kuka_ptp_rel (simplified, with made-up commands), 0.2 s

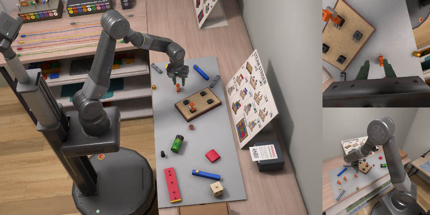R joints -30 41 88 0 51 -40, 519 193 104, 0 0 -100, -94 33 0, 37. Torso joints 477. Base. Camera 524 -1143 1548, -6 63 -77, 99 -5 -12

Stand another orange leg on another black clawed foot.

PTP_REL {A1 -2.42, A2 1.13, A3 0.01, A4 -0.48, A5 -0.94, A6 -2.96}
